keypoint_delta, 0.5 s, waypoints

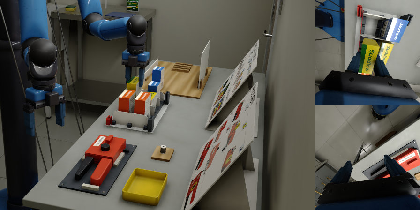R -295 558 1157, 0 100 -1, 65 0 76, 94. L -55 559 1589, 0 100 0, 97 0 -24, 40. Base. Camera 683, 2 38 93, 100 -6 0

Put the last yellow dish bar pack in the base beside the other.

R500500500 L499546501496501501505500498 B500500500
